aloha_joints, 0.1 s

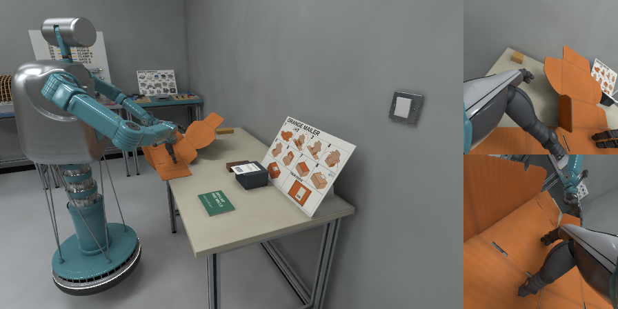R joints 60 35 -78 91 78 -44 -49, 476 -70 794, 21 3 -98, -2 100 2, 96, tips 15 -14 122, 22 106 124, 4 107 125. L joints 51 57 -85 88 50 18 91, 523 199 844, 16 -93 -33, -98 -18 3, 96, tips 15 36 106, 21 -130 107, 4 -130 108. Torso joints 301. Base. Camera 309 -1383 1366, 33 86 -40, 93 -36 1
[0.888, 1.003, -1.481, 1.528, 0.870, 0.318, 1.590, 1.00, 0.015, 0.036, 0.106, 0.021, -0.130, 0.107, 0.004, -0.130, 0.108, 1.047, 0.611, -1.357, 1.594, 1.366, -0.772, -0.850, 1.00, 0.015, -0.014, 0.122, 0.022, 0.106, 0.124, 0.004, 0.107, 0.125, 0.301, 0.000, 0.000, 0.000]

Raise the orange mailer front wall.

[0.889, 1.002, -1.480, 1.528, 0.871, 0.314, 1.590, 1.00, 0.015, 0.037, 0.106, 0.021, -0.130, 0.107, 0.004, -0.130, 0.108, 1.035, 0.616, -1.350, 1.578, 1.397, -0.761, -0.892, 1.00, 0.015, -0.011, 0.123, 0.021, 0.105, 0.124, 0.004, 0.106, 0.125, 0.300, 0.000, 0.000, 0.000]
